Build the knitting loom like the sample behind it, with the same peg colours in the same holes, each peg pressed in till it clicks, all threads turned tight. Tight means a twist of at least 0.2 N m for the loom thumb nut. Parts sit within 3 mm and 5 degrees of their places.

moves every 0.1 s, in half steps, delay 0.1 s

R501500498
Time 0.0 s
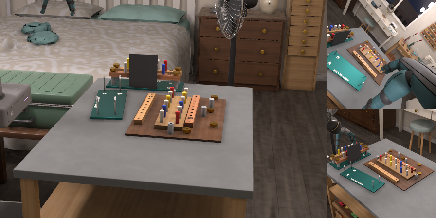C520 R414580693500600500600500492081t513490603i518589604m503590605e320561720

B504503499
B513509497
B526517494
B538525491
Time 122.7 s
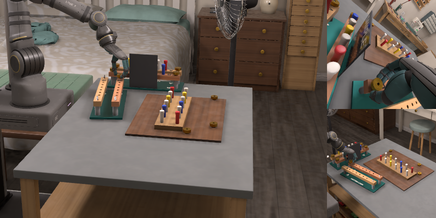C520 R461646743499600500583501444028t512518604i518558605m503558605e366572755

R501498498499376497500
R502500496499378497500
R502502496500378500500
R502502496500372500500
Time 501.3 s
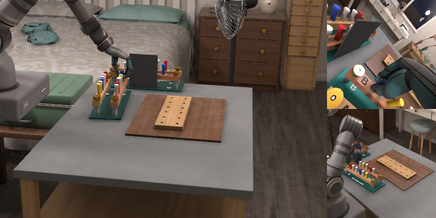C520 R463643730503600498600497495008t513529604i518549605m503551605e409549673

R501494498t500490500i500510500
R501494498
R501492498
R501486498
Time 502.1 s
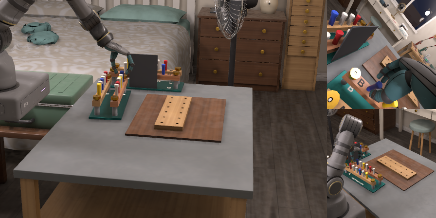C520 R463639730503600498600497495028t513519604i518559605m503559605e408547672

R523470494
R530488493
R534500490
R524510492
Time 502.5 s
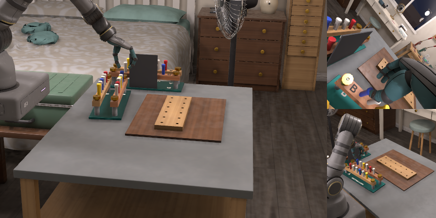C520 R467634729503600498600497495028t513519604i518559605m503559605e406545671

R514514494
R504512497
R497510496
R496510498
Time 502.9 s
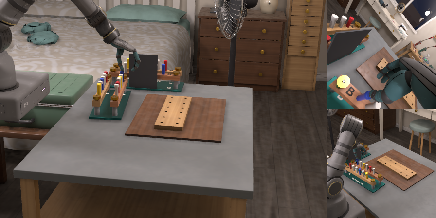C520 R469636728503600498600497495028t513519604i518559605m503559605e408547671

R497516496
R499526497
R499534497t499498501m501500501
R499534497
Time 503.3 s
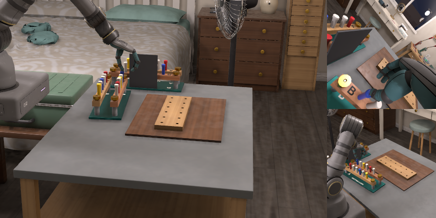C520 R468637728503600499600497495025t514522604i518559605m503559605e408547671

hold
Rt499495502
Rt499494502
Rt500493502
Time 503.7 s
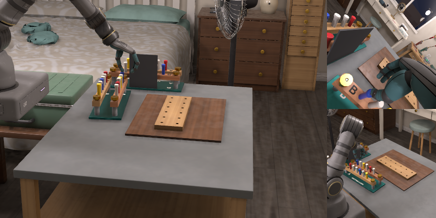C520 R468638729503600499600497495024t512523603i518559605m504559606e409548671

Rt500492502
R503516495
R503498495t500491502
R502484492t500491502e489492490
R499476484t499491502
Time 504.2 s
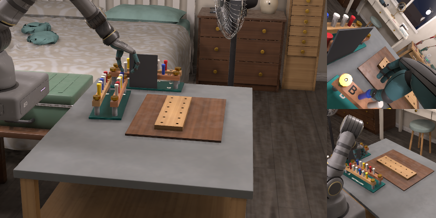C520 R469637728502600499600498495026t513521604i518559605m504559606e409548671

R498472468501502498500t499496501
R497482443502504501500t500503499
R499492421501506503500t500506499
R498498408501506503500
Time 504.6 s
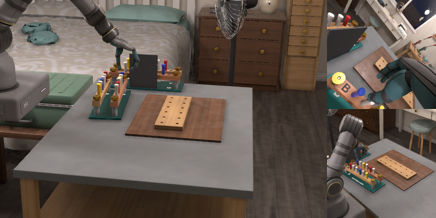C520 R468634724503600499600497494033t512514606i518559605m504559606e405545668

R500500409501506503500
R499500421503506504500
R500500442
R500500464
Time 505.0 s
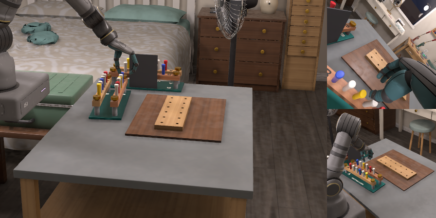C520 R468634710501600500600499491028t512519605i518559605m504559606e398540664

R501500480
hold
hold
hold
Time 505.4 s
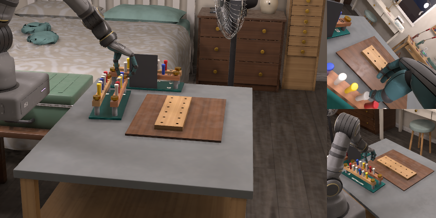C520 R468634705500600500599500490028t512519605i518559605m504559606e396539663

hold
R500504500
R500510500
R500514500
R500514500
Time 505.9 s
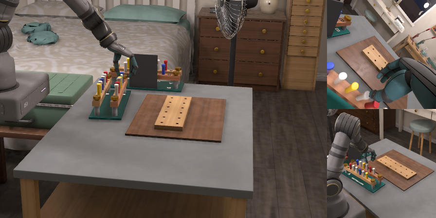C520 R468635705500600500599500490028t512519605i518559605m504559606e396539663

R498512499
R496510498
R496512498
R499516497
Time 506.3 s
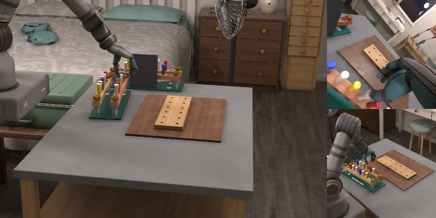C520 R467636706500600500599500490028t512519605i518559605m504559606e397540663

R499526497e521512494
R502532496
R501528498
Rt501499500
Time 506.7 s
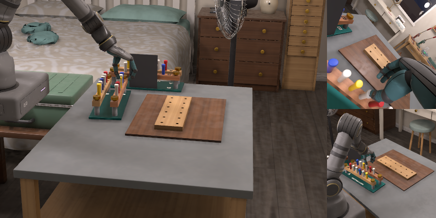C520 R467638706500600501599500490027t512520604i518559605m504559606e399541662

hold
hold
hold
R500506496t501493502i500504501m500504500
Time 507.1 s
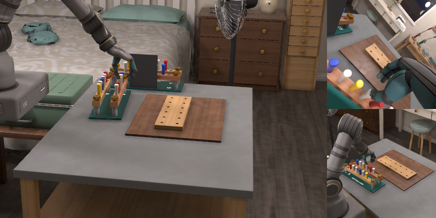C520 R467638706499600501600501490027t513520603i518559605m504559606e400541662

R500490496t501490502i500506501m500506500
R498486495t500488502i500506500
R494478495t500489501
R489450495t500497500
